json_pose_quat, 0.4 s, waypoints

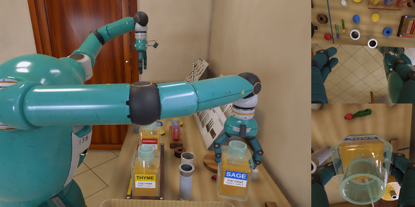R 644 -118 157, 1 0 -100, 98 -18 1, 81, tips 0 -51 145, 12 48 147, -12 47 147. L 310 410 335, 0 0 -100, 0 -100 0, 101, tips 0 60 146, 12 -58 147, -12 -58 147. Base. Camera 420 -698 544, -3 94 -34, 100 4 0
{"right": {"position": [0.644, -0.118, 0.157], "rotation": [0.002, 0.767, 0.642, 0.001], "gripper": 0.081, "thumb": [0.000, -0.051, 0.145], "index": [0.012, 0.048, 0.147], "middle": [-0.012, 0.047, 0.147]}, "left": {"position": [0.310, 0.410, 0.335], "rotation": [0.001, 1.000, -0.001, 0.001], "gripper": 0.101, "thumb": [0.000, 0.060, 0.146], "index": [0.012, -0.058, 0.147], "middle": [-0.012, -0.058, 0.147]}, "base": [0.000, 0.000, 0.000]}

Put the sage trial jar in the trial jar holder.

{"right": {"position": [0.602, -0.094, 0.246], "rotation": [0.002, 0.750, 0.661, 0.001], "gripper": 0.067, "thumb": [0.000, -0.016, 0.140], "index": [0.012, 0.017, 0.142], "middle": [-0.012, 0.019, 0.142]}, "left": {"position": [0.308, 0.410, 0.334], "gripper": 0.102, "thumb": [0.000, 0.061, 0.146], "index": [0.012, -0.059, 0.147], "middle": [-0.012, -0.059, 0.147]}}
